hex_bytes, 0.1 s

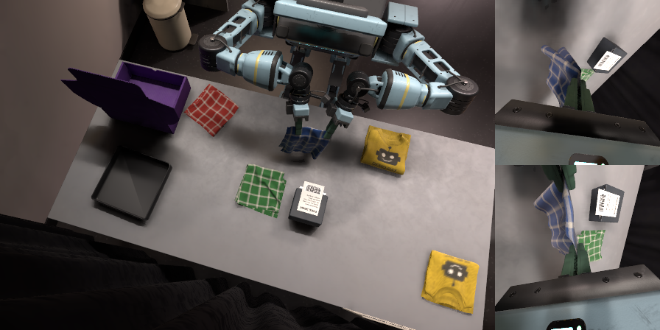R 133 1153 489, 1 84 -54, 4 -54 -84, 3. L 238 1167 478, -37 78 -51, 4 -54 -84, 3. Base. Camera 2142, -4 95 30, 100 4 0

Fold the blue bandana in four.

8017D18097557E6846FFF8028038187707E588DF23800800800
